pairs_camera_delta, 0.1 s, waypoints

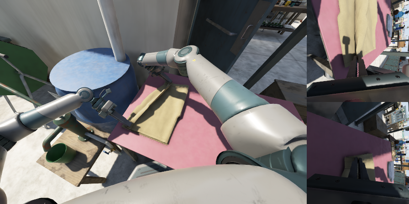R 128 -164 806, 76 45 47, 55 -5 -83, 5. L -142 125 583, 71 62 34, 60 -28 -75, 5. Base. Head -12 52. Camera 575, 0 -61 -79

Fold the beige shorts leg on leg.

R: position x=+0 y=+0 z=+0 rotation rx=+0.3 ry=-0.8 rz=+0.2 grip=-5 | L: position x=+0 y=+0 z=+0 rotation rx=-0.1 ry=+0.0 rz=+0.2 grip=-2 | base forward=+0 left=+0 turn_left=+0.0
